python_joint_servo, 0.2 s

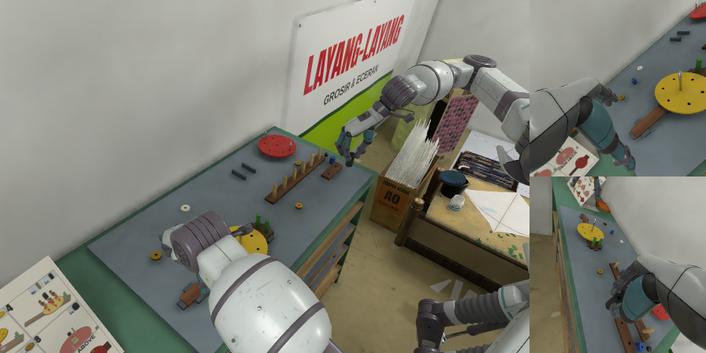R joints 114 75 -87 136 70 -59 35, 558 -220 1020, -1 0 -100, 85 52 -1, 16, tips 21 38 153, 34 73 155, 9 75 154. L joints 97 64 -65 89 84 -60 -4, 812 419 1002, -1 0 -100, -90 44 0, 119, tips 21 14 152, 34 -129 154, 9 -130 155. Torso joints 441. Base. Camera 499 808 1677, 27 -73 -63, -92 -39 7
right.servo_j([1.995, 1.317, -1.520, 2.378, 1.227, -1.038, 0.607])
right.gripper.move(0.016)
right.move_thumb(0.021, 0.038, 0.153)
right.move_index(0.034, 0.073, 0.155)
right.move_middle(0.009, 0.075, 0.154)
left.servo_j([1.696, 1.118, -1.135, 1.558, 1.465, -1.051, -0.068])
left.gripper.move(0.119)
left.move_thumb(0.021, 0.014, 0.152)
left.move_index(0.034, -0.129, 0.154)
left.move_middle(0.009, -0.130, 0.155)
torso.move(0.441)
base.move(0.000, 0.000, 0.000)

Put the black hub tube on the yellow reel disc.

right.servo_j([2.024, 1.170, -1.534, 2.344, 1.151, -1.108, 0.786])
right.gripper.move(0.001)
right.move_thumb(0.022, 0.045, 0.151)
right.move_index(0.033, 0.068, 0.153)
right.move_middle(0.009, 0.073, 0.153)
left.move_index(0.033, -0.130, 0.154)
